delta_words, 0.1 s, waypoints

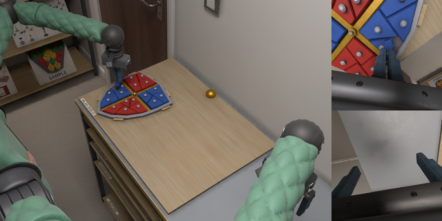R 286 811 522, 0 100 0, -59 0 81, 110. L -211 1001 1217, 1 100 0, -92 1 38, 6. Base. Camera 1084, -1 70 71, 100 1 0

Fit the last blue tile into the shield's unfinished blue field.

R right 1 down 1 tipaway 0 L left 15 down 18 away 10 tipaway 0 close 6 B500500500
